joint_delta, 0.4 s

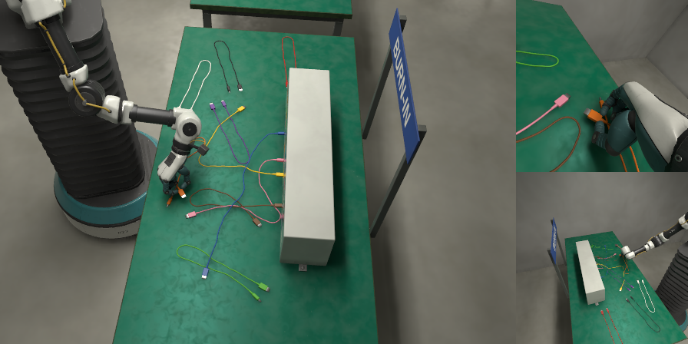R joints 6 30 68 -2 -100 152, 280 -584 25, 12 -27 -96, -92 -40 0, 4, tips 18 31 108, 19 56 110, 7 43 66, -10 41 59, -21 40 53. Torso joints 439. Base. Camera 273 -1454 1344, 17 55 -82, 97 -25 3

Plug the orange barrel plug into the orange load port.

R527444483418535442496t501515490i504479485m500501497r500501498l500501498 B500500500
